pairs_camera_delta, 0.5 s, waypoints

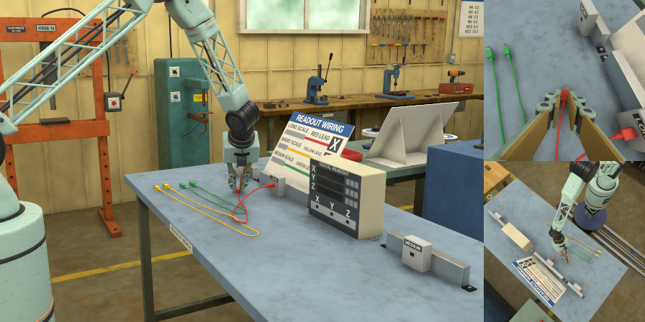R -14 92 1764, -5 69 72, 99 -3 10, 15. Base. Camera 537, -1 -97 -24

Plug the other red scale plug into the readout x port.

position x=+6 y=-24 z=-19 rotation rx=+0.0 ry=+2.1 rz=+0.9 grip=-15 | base forward=+0 left=+0 turn_left=+0.0
